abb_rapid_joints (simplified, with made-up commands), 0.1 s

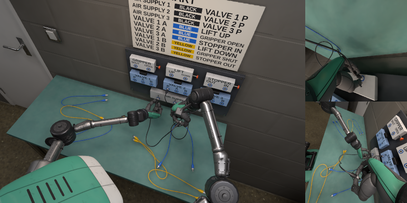R joints 124 45 -83 76 115 -100 -20, 525 -209 292, -25 -21 -95, 45 84 -30, 1, tips 17 35 106, 19 57 107, 6 45 63, -10 43 56, -22 42 51. L joints 90 21 -83 84 34 -48 -83, 717 -32 123, 100 -2 -2, 3 58 81, 15, tips 15 -32 124, 24 -62 125, 6 -62 125, -10 -41 62, -21 -39 59. Torso joints 181. Base. Camera 39 -258 1104, 56 20 -80, 33 -94 -1
T_ROB_R: MoveAbsJ [123.9,44.6,-83.2,75.6,114.5,-99.9,-19.8], v10, fine, tool0;
T_ROB_R: g_MoveTo 1.1;
T_ROB_R: Set_thumb [17.4,35.0,105.7];
T_ROB_R: Set_index [18.7,57.1,106.9];
T_ROB_R: Set_middle [6.3,44.9,62.8];
T_ROB_R: Set_ring [-10.5,42.6,55.7];
T_ROB_R: Set_little [-22.0,41.9,51.2];
T_ROB_L: MoveAbsJ [89.9,20.8,-82.8,84.0,33.6,-47.8,-82.6], v10, fine, tool0;
T_ROB_L: g_MoveTo 15.4;
T_ROB_L: Set_thumb [14.8,-31.7,124.2];
T_ROB_L: Set_index [23.9,-62.0,124.9];
T_ROB_L: Set_middle [6.2,-62.3,125.1];
T_ROB_L: Set_ring [-9.8,-41.0,62.2];
T_ROB_L: Set_little [-21.3,-38.8,58.6];
Set_torso [180.7];
Set_base [0.0,0.0,0.0];

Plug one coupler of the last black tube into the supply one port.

T_ROB_R: MoveAbsJ [123.9,44.6,-83.2,75.5,114.5,-99.9,-19.9], v10, fine, tool0;
T_ROB_R: g_MoveTo 0.0;
T_ROB_R: Set_thumb [18.5,43.1,101.9];
T_ROB_R: Set_index [20.3,49.9,103.5];
T_ROB_R: Set_middle [6.3,44.9,62.7];
T_ROB_R: Set_ring [-10.7,42.8,55.4];
T_ROB_R: Set_little [-21.4,41.4,51.6];
T_ROB_L: MoveAbsJ [89.4,20.9,-82.9,85.1,31.2,-48.5,-80.9], v50, fine, tool0;
T_ROB_L: g_MoveTo 17.0;
T_ROB_L: Set_thumb [14.8,-30.7,124.4];
T_ROB_L: Set_index [24.0,-62.7,125.2];
T_ROB_L: Set_middle [6.2,-62.6,125.1];
T_ROB_L: Set_ring [-9.8,-41.0,64.2];
T_ROB_L: Set_little [-20.9,-38.9,59.3];
